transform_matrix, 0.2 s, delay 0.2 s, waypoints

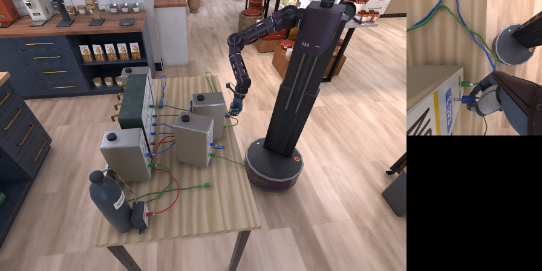R 520 -270 997, 86 -9 -50, -50 2 -87, 3, tips 10 29 104, 15 52 106, 6 38 53, -8 36 47, -18 35 42. Base. Camera 1434 116 1830, -60 -37 -71, -52 85 0
matrix: -0.089 -0.496 0.864 0.520 -0.996 0.025 -0.088 -0.270 0.022 -0.868 -0.496 0.997; gripper: 0.003; thumb: 0.010 0.029 0.104; index: 0.015 0.052 0.106; middle: 0.006 0.038 0.053; ring: -0.008 0.036 0.047; little: -0.018 0.035 0.042
base: 0.000 0.000 0.000

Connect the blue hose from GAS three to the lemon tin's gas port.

matrix: -0.095 -0.498 0.862 0.522 -0.995 0.030 -0.093 -0.272 0.021 -0.867 -0.498 0.998; gripper: 0.000; thumb: 0.014 0.043 0.100; index: 0.016 0.037 0.101; middle: 0.006 0.037 0.053; ring: -0.008 0.035 0.047; little: -0.018 0.035 0.043
